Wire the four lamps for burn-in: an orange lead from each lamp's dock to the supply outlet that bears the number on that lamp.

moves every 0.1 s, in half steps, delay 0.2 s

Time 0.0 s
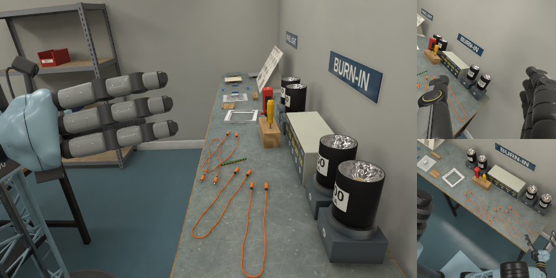C525 R471534345589507545544459420152t500408676i530590678m500590678r470590678e377423348

hold
Ri500503499r500503499
Ri500513494r500513494
Ri500520490r500520490
Ri500528483r500528483
Ri500522485r500522485
Ri500512491r500512491
Ri500506495r500506495
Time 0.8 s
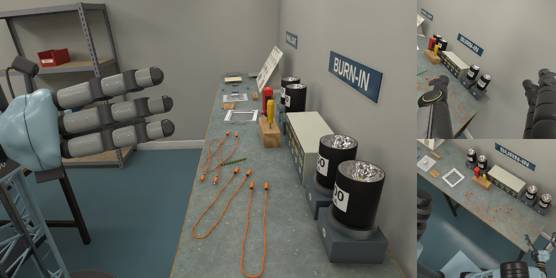C525 R471534345589507545544459420152t500408676i530610668m500590678r470610668e377423348

Ri500503497r500503497
hold
Rt500504500m500497500
R502502501t500507500m500493500
Rt500510500m500490500
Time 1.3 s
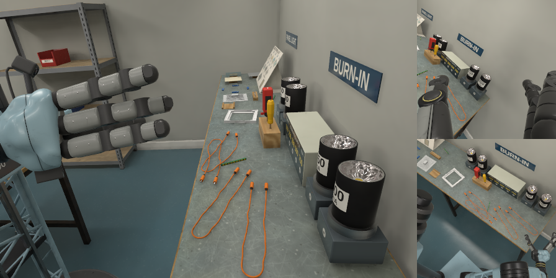C525 R471534345589507545544459420152t500407676i530622660m500590678r470622660e377423348

R502500501t500510500m500490500
Rt500510499m500490499
Rt500508499m500490499
Rt500507500m500490500
Rt500506500m500490500
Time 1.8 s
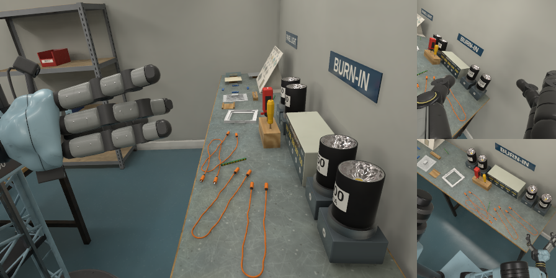C525 R471534346589507545544459420129t500422676i530621660m500574678r470621660e377423348

Rt500507500m500489500
Rt500507500m500488500
R501502503499498502500t500508500m500488500
R501504506t500508499m500488500
R500506507496498502500t500509499m500489497
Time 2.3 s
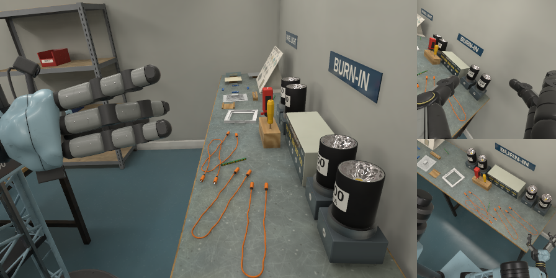C525 R471534346589507545544459420103t500431676i530621660m500558678r470621660e377423348

R499508509495496504500t500509500m500489492
R501508510497496505500t500509500m500489487
R501508513497494505500t500510500m500490485
R500510514494494506500t500510500m500490490
R500512514491494506500t500510495m500490495e509496515
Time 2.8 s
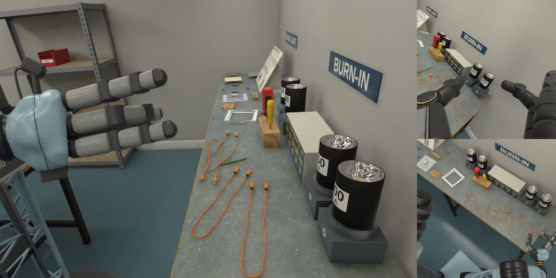C525 R471536348587511547547459422075t500442676i530621660m500541670r470621660e377423349

R501514517493492507500t500510490m500489499e512496515
R501516517492492509500t500511486m500489500e509498515
R500518519490490508500t500510486m500495500e506496516
R497518519490490508500t500510491m500495500e506496516
R498520521489490509500t500508496m500496500e507494519
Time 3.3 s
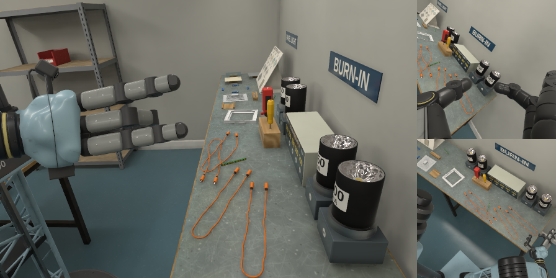C525 R471540352583520553556456429040t500460665i530621660m500523660r470621660e379422353

R497520519486490510500t500507499e506492520
R497520519486488510500t500506500e506492520
R496520517485488512500t500506501e506494520
R496522517483488511500t500505500e506494523
R493522517482488510500t500505500e505494525
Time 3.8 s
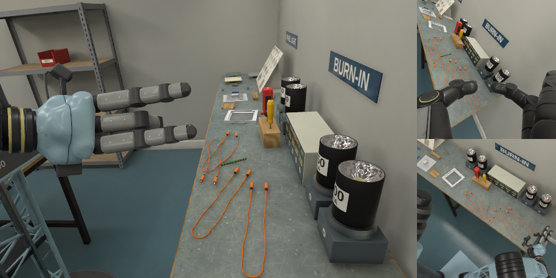C525 R470546358575533558566454441024t500472658i530621660m500519660r470621660e381421357

R492524516481486511500t500502500e505494525
R494524513481486511500t500502499i500502498m500495498r500502498e504492527
R493522510481486511500t500501500i500504497m500501500r500504497e504492527
R493522510479486510500t500503500i500505496m500501500r500505496e503492528
R493520507476486511500i500504496r500504496e502492530
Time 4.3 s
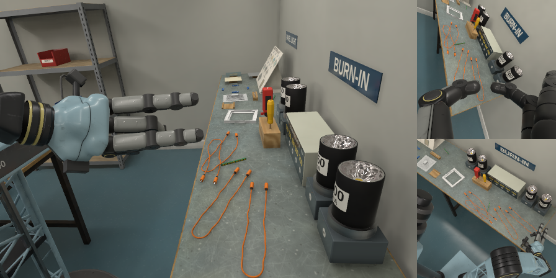C525 R468553362564549559577452457017t500476658i530621661m500517660r470621661e383419363

R492520504476486511500t500502500e499492531
R493518500475486510500i500501499r500501499e499492531
R495518497473486508500i500504497r500504497e499492531
R496516495473486508500e497492529
R496512492474486507500i500502498r500502498e497492529
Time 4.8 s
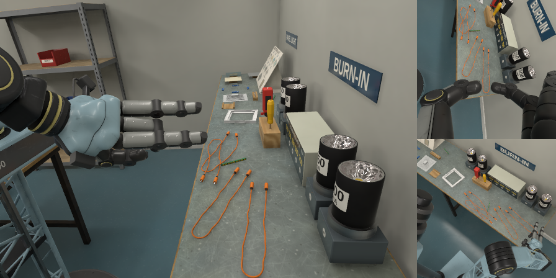C525 R466558363552565555584452476017t500479658i530622660m500519660r470622660e383418370

R496508488472484506500e495492530
R500506486471484505500e492492531
R504504483469486503500e492492531
R505502482469486503500e492492531
R504500479469486503500e491492528
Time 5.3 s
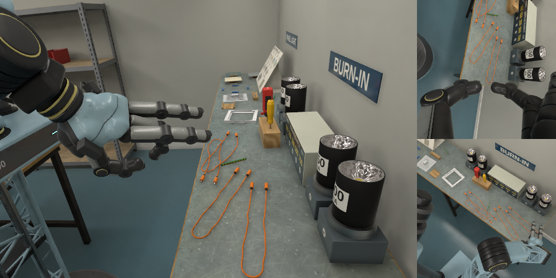C525 R465562359541581542589454503017t500479658i530625656m500519660r470625656e383416378

R507500476469486503500e492494526
R508500474467486502500e495494526
R509500472467486502500e496496524
R507500471469488503500e497498522
R505502470471488505500e500498522
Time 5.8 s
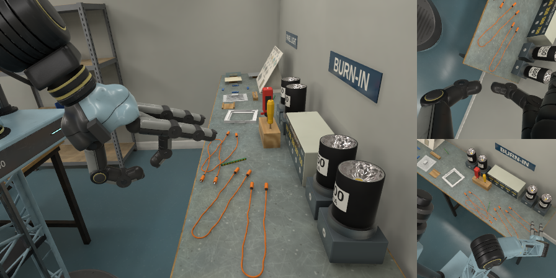C525 R467562352535591522587460528017t500479658i530625656m500519660r470625656e381414385

R505504470471488505500e506500520
R504508469471488505500e510500521
R503510466471490505500e513502520
R503510466471490505500e516502520
R505510467471490505500
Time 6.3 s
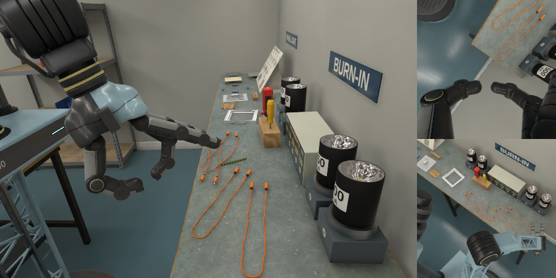C525 R468564343530595501584473547017t500479658i530625656m500519660r470625656e382414390

R507510468472490503500
R507508471472488503500
R509504472473488501500
R514502476474486500500
R518500481474486500500
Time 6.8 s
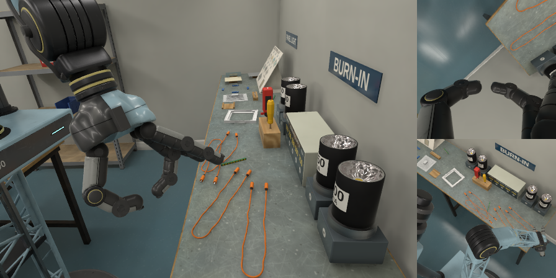C525 R470566334529594480578489561017t500479658i530625656m500519660r470625656e387415395

R521498483475486498500
R524494489476484496500e520508528
R525492490478482497500e517508528
R528490497481482497500e517508533
R531490504482482495500e516510534
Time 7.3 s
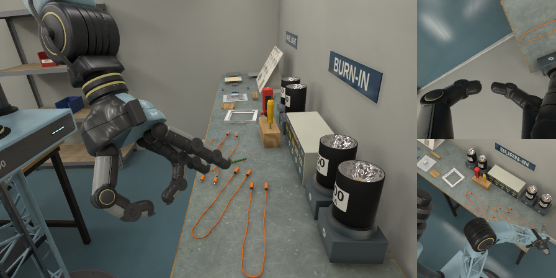C525 R476565329535587464569503573017t500479658i530625656m500519660r470625656e393417402

R532488507482482495500e516508534
R531488511484480495500e515508536
R532488516484480495500e513508535
R537488524484476495500e512510539
R535488528487478494500e511510538
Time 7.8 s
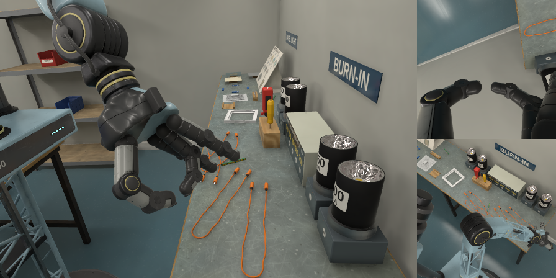C525 R483561330543580458557512581017t500479658i530625656m500519660r470625656e396419409

R528488526489480495500e508508534
R527488528491480496500e507508533
R527490532493480496500e505508532
R526490534495480497500e505508532
R521490533495480497500e503508531
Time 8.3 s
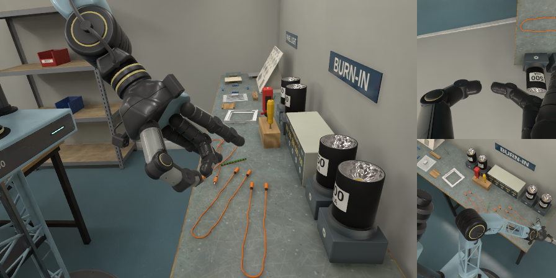C525 R492558337554573459541519589017t500479658i530625656m500519660r470625656e399421418

R520492535495480497500e503508528
R517496535495482497500e501508527
R516494534497482498500e501506527
R513494535497482501500e500506526
R511496534497484501500e499506523
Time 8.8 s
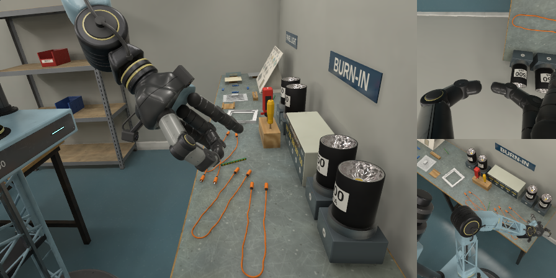C525 R498556347564570468523523595017t500479658i530625656m500519660r470625656e399423426

R510498533498486499500e500506522
R508498532498486499500e498506521
R506498530500486500500e498506521
R505498529500488500500e498504518
R504498527499490502500e497502515
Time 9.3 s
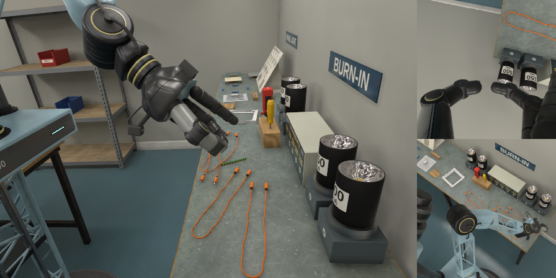C525 R501555357568569476509525596017t500479658i530625656m500519660r470625656e399425432

R502498523499490502500e497504515
R503500521500490500500e498504513
R501500520500492500500e498504511
R501500517499494502500e498502511
R500498514502494501500e499502509
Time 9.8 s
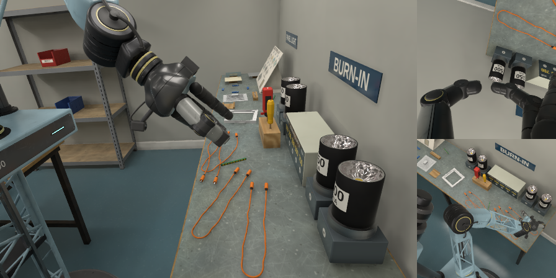C525 R502555363569570482500525597017t500479658i530625656m500519660r470625656e398426436

R499500512502494501500
R501500510
R501500506500498500500
R501500503500498500500
hold
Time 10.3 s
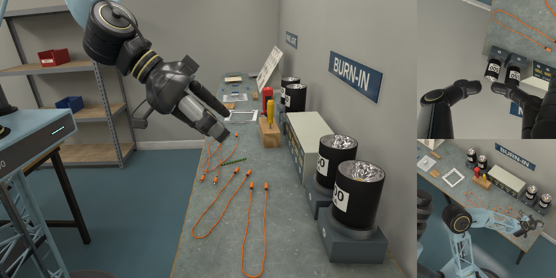C525 R502555367569571485495525597017t500479658i530625656m500519660r470625656e397426438

hold
B500500501
B501500505
B501500511
B502500518
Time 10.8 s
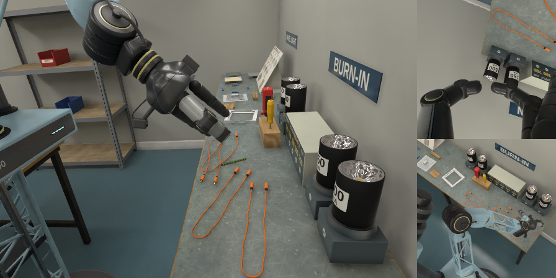C525 R502555367569571486495525597017t500479658i530625656m500519660r470625656e397426438

R499498502 B503500524
R501500503 B504500531
R501500503 B505500537
B506500543
B506500549
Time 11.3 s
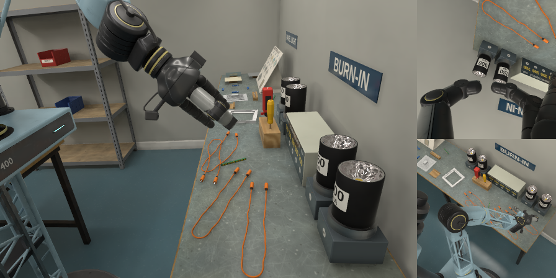C525 R506555382570571492486525596017t500479658i530625656m500519660r470625656e396426443

B506500554
B507500558
R499500502 B508500563
B509501567
B509501571
